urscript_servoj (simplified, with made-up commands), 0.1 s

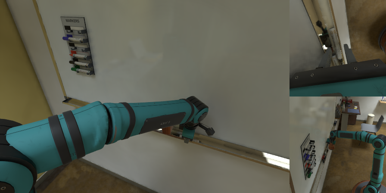R joints 10 4 103 10 58 -125, 738 -90 893, 27 10 -96, -90 -33 -29, 36. Camera 221 -278 1432, 63 59 -52, 69 -73 1
servoj([0.1800, 0.0697, 1.8035, 0.1747, 1.0164, -2.1785])
rq_move(171)

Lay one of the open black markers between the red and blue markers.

servoj([0.1798, 0.0769, 1.8188, 0.1771, 0.9931, -2.1828])
